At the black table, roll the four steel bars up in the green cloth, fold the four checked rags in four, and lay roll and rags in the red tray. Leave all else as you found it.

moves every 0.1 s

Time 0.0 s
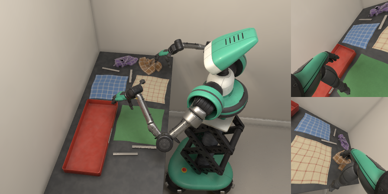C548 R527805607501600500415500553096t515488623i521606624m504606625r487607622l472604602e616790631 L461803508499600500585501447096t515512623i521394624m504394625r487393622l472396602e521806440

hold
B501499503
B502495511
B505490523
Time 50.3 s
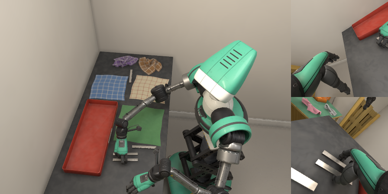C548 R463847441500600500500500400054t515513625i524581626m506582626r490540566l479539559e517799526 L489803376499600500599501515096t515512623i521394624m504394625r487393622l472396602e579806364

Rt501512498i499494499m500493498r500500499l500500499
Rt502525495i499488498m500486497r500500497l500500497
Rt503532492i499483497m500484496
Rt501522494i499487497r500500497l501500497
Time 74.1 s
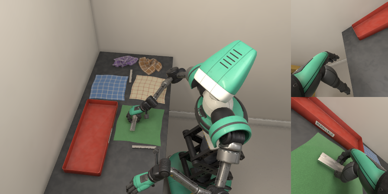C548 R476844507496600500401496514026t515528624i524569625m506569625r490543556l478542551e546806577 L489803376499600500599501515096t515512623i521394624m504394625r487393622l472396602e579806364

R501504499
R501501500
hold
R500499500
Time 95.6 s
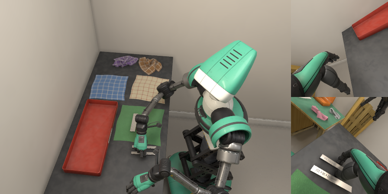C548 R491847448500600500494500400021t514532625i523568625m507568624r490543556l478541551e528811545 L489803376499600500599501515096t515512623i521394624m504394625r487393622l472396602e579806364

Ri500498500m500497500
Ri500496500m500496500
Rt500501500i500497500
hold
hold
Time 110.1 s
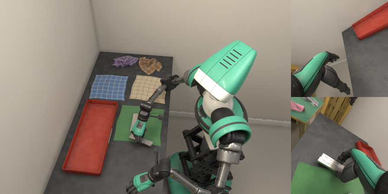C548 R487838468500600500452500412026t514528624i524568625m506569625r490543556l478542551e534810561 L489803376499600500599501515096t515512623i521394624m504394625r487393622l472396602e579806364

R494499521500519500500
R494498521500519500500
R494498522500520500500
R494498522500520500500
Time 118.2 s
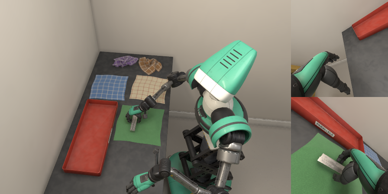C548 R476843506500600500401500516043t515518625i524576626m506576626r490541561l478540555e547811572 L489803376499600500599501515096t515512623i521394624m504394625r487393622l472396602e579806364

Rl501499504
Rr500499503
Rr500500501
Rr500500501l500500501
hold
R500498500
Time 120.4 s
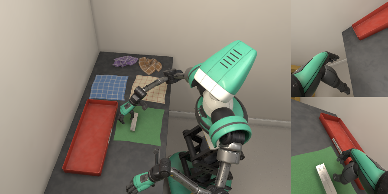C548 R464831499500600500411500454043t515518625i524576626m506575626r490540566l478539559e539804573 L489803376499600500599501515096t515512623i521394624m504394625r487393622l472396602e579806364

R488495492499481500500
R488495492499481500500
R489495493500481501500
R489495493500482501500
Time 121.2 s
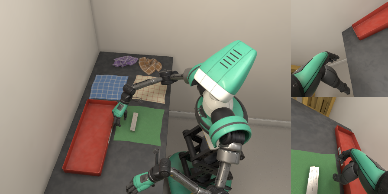C548 R456828494500600500439500421043t515518625i524576626m506575626r490540566l478539559e531801566 L489803376499600500599501515096t515512623i521394624m504394625r487393622l472396602e579806364

hold
hold
hold
B498499496
B493494483
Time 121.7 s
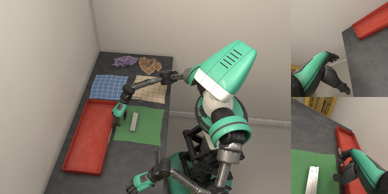C548 R456828493500600500440500420043t515518625i524576626m506575626r490540566l478539559e531801566 L489803376499600500599501515096t515512623i521394624m504394625r487393622l472396602e579806364

B486489464
B479484447
B475481437
B474480434
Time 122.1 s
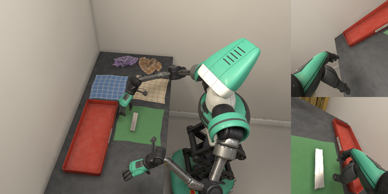C548 R466828519500600500430501429043t515518625i524576626m506575626r490540566l478539559e550801581 L483803398500600500600500502096t515512623i521394624m504394625r487393622l472396602e571806374

B476482438
B480485449
B487490467
B494495485
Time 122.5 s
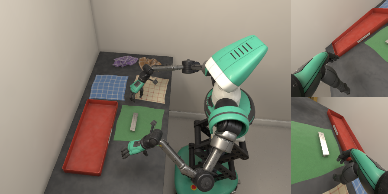C548 R481828545500600500420500440043t515518625i524576626m506575626r490540566l478539559e572801594 L481803423499600500599501488096t515512623i521394624m504394625r487393622l472396602e564806386

hold
hold
hold
hold
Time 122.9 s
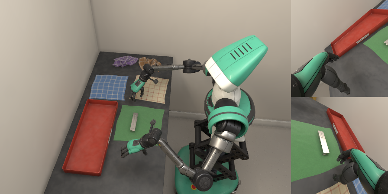C548 R481828545500600500420500440043t515518625i524576626m506575626r490540566l478539559e573801594 L480804423500600500599500487096t515512623i521394624m504394625r487393622l472396602e564806387

hold
hold
Li501500500r500513502l500503502
Li502500500m501500500r501546492l502524507
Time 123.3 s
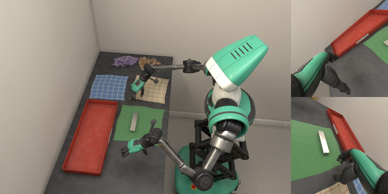C548 R482828545500600500420500440043t515518625i524576626m506575626r490540566l478539559e573801594 L481803423499600500599501487096t515512623i521394624m504394625r487394622l472396602e564806387

Li502500500m502500500r502560468l506556494
Lr502547450l507559464
Lr502518457l504535454
Lr501503478l501507469
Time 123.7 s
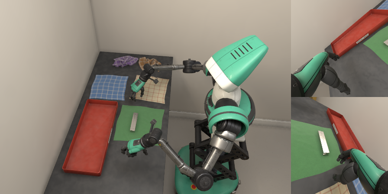C548 R482828545500600500420500440043t515518625i524576626m506575626r490540566l478539559e573801594 L481803423499600500599501487096t515512623i523394624m506394625r490460581l479461582e564806387

Ll500499487
Lt500499500r500500498l500499496
R500500500 L499500502500501500500r500500498l501500498
R499500500500499500500 L498501504500502500500i500502501m500501500l501500499
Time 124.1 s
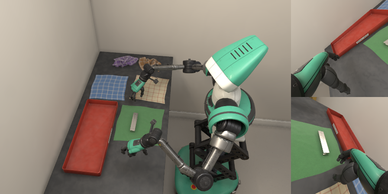C548 R482828545500600500420500440043t515518625i524576626m506575626r490540566l478539559e573801594 L481803423499600500599501487096t515511623i523394624m506394625r490460567l478461561e564806387

R496501499500498500500 L496504509500505500500t500499501m500503500
R494501498500497500500 L493506514500508500500t500496501i500503501m500501500
R492501498500497500500 L490508519500511500500t500495501
R492502498500496500500i499499500 L488509522500513500500t500489502i500503501m500503500r500500499l500500499
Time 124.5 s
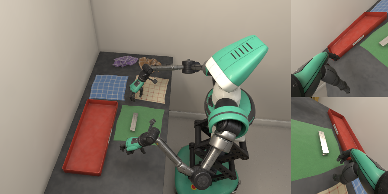C548 R480829545500600500422500437043t515518625i524576626m506575626r490540566l478539559e571801593 L478806428500600500597500477096t515508624i523398625m506395625r490460566l479461560e561806389

R491502497500496500500 L488510523500514500500t500497501i501502500r499500500
R491502497500496500500 L488510524500514500500t500498500i501503500m500505500r499500500
R490501497500496500500 L488510524500514501500i500501499m500505500r500500501
R491502498500495501500 L488510524501514501500i500499498m500505500
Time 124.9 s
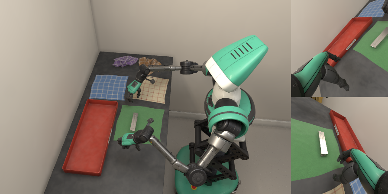C548 R476830544501600500426501433042t515518625i523575625m506575626r490540566l478539559e568801590 L473810438500600500591500459086t515503625i524404627m506401625r490460566l479461559e557807393

R490502498500495501500 L488510524501513500500i500503498m500505500
R491502498500496500500t500501500 L488510523500513500500t500499499i500505498m500505500
R491502497500496500500 L487510524500514501500t500497499i500502499m500505500
R491501497500496500500 L487510524500514501500t500496500i500503500m501505500l500500501
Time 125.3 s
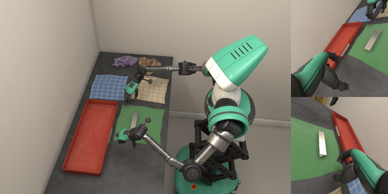C548 R472830543500600500430500428042t515519625i523575625m506575626r490540566l478539559e564800587 L468814447500600500582500442079t515501624i523408625m506407625r490460567l479461559e552807399

R490502498500496500500 L488510523500514500500t500495500i500505500m501505500
R490502498500495500500 L488509523500514500500t500497500i500502500m500501500
R490502498500495501500 L488510524501513500500t500487500i500506500m500505499r500500498l500500499
R491502497500496501500m500499500 L488510524501513500500t500497500i500504500m500503500r500500499l501500500
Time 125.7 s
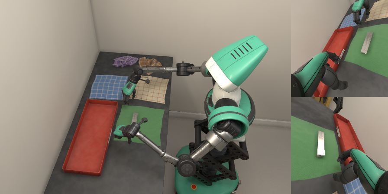C548 R468831542500600500435500424042t515519625i523575625m506575626r490540566l478539559e560798583 L463818457500600500569500428067t515494624i523412625m506412625r490460566l478461560e546806406

R491501498500496500500 L488510524500514500500t500496500i500506500m500505500
R491501497500496500500 L488510523500514501500t500497500i500502500m500502500
R491502498500496500500 L488510524500513501500t500501500m500501500
R491502498500496501500 L488510524500513500500t500496500i500505500m500505500
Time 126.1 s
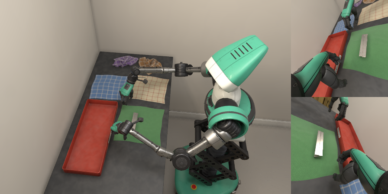C548 R465832541500600500439500421041t515519625i523575625m506574626r490540566l478539559e557797579 L458822465500600500556500417058t515490624i523417625m506416625r490460566l479461560e540803414

R491503498500496500500 L489510522500513500500t500496500
R492505497500496500500 L490513520500512501500i500505500m500505500
R493507497501496500500 L491517517501509501500t500496500i500503500m500504500
R495509498 L492520514501507500500i500501500m500501500
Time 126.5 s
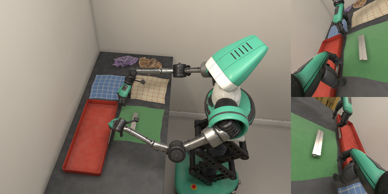C548 R461834540501600500444500417041t515519625i523575625m506574626r490540566l478539559e553795575 L454828475500600500540500408048t515486624i523423625m506422625r490460566l479461560e536799423

R496511498500498501500 L493522511500505500500t501488498i500506499m500505499r500500498l500499498
R496513498 L495524509500505501500t500498500i500502500m500503500r500500501l500499500
R497512498500498500500 L495524508500504501500t500498500i500501500m500501500r500500501
R497510498 L496521507500503500500t499503501l500500501
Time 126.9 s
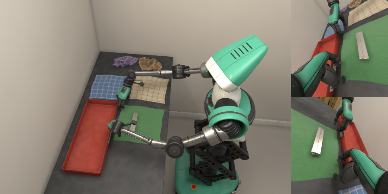C548 R459839539500600500446500416041t515519625i523575625m506574626r490540566l478539559e552795572 L451837479500600500533500406040t515480624i523426625m506425625r490460566l479460559e534798428

R498508498 L496515505500502500500t500501500m500500501
R498506499 L498510504
L499505502500501501500
hold
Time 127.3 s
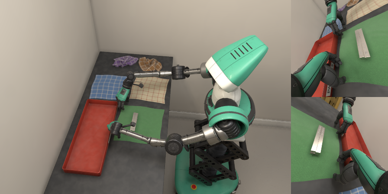C548 R459842539500600500446500416041t515519625i523575625m506574626r490540566l478539559e551795571 L450842480500600500531500405041t515481624i523426625m506425626r490460566l479460560e533797431

hold
R501500500
hold
hold
R500501500 L500501500
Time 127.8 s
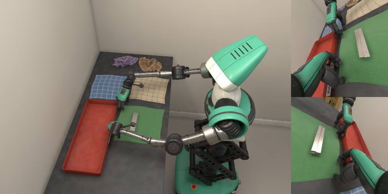C548 R459842539500600500446500416041t515519625i523575625m506574626r490540566l478539559e551795571 L450842480500600500531500405041t515481624i523426625m506425626r490460566l479460560e533797431

R500502499 L500503500
R501505498 L500505500
R501506498 L500506500
R501507499 L501507500
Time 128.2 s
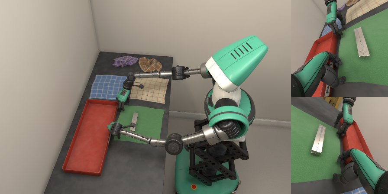C548 R459844538500600500446500416041t515519625i523575625m506574626r490540566l478539559e551796570 L450844480500600500531500405041t515481624i523426625m506425626r490460566l479460560e533798432

R501506499 L501506500
R501506499 L500506500
R500505499 L500504500
L500504499m500499500
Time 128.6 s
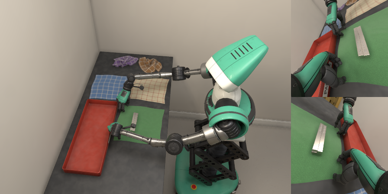C548 R459846538500600500446500416041t515519625i523575625m506574626r490540566l478539559e552796570 L450845481499600500531501405040t515481624i523426625m506426625r490460566l479460560e534798432

R499502500 L500504499l500501500
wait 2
Ll501500500
Lt499499501i501500501
hold
Rt500500499
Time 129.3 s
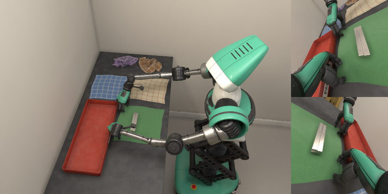C548 R459846538500600500446500416041t515519625i523575625m506574626r490540566l478539559e551796569 L450845480499600500531500405040t515481625i524426626m506425625r490460566l479461560e534798432

hold
R499501501 Lr500499500
Li500499500
Lt499500499
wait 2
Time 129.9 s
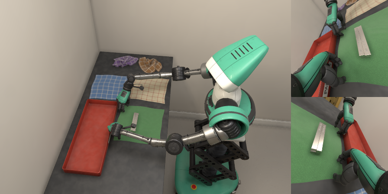C548 R459847538500600500446500416041t515519624i523575625m506574626r490540566l478539559e551796569 L450845480499600500531501405040t515481624i524426626m506425625r490460566l479461560e534798432

Li500499500
hold
Rm500500499
R499502500 L500503499i500499500
R499503500 L500502499
hold
Rm500500501 Lr499500500
Rt500501501
Ri501500500
Rm500501500 Lt500500501r501500500
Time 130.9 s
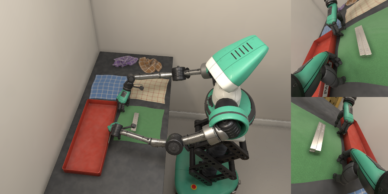C548 R459847538500600500446500416041t515519625i524575625m506574625r490540566l478539559e551796569 L450845480499600500531501405041t515481624i524425625m506425625r489460566l479461560e534798432

Rt500501500m499500500 Lt500499500i500501500m500502500
Rt500506499i499497500m500497500r500500499 L499502500t501495500i500503500m500503500r500500499l500500499
Rt500510498i499495499m500495499r500500497l501501498 Lt501489498i499506499m500505499r500500497l500500498
Lt501487498i499507499m500506499l501500497
Rt500507499i500495499m500495499r500500497l501500497 L500502500m500505499r500500497
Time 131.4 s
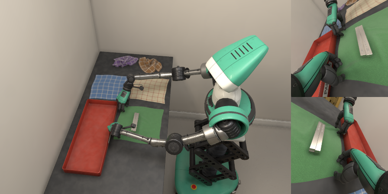C548 R459847538500600500446500416029t515527623i524572625m506570624r490540564l479540558e551796569 L450845481499600500531501405027t516471623i523429625m506430624r490460564l479461558e534798432

R500502500r500500497l500500498 L500502500t500497500i500505500r500500497l501499497
R500502499t500504500i499495500m500497500l500500498 Lt500502501m500501500r500500497
R499502499t500504500i499494500m500497500r500500497l500500498 L500502500t499509502i501499501m500498502r500500502l500500504
Rt500505499i499494499m500497499l500501498 L500502501t499505501i500499500m500498501r500500505
